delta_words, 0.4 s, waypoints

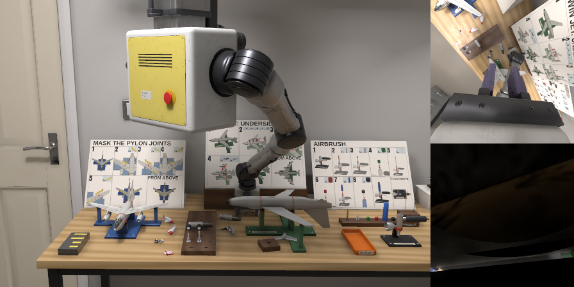R 130 630 1610, 0 100 1, 99 0 -14, 68. L 26 131 1546, -20 97 17, 65 0 76, 27. Base. Camera 643, 0 21 98, 100 0 0

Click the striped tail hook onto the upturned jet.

R up 1 close 8 L left 1 B500500500
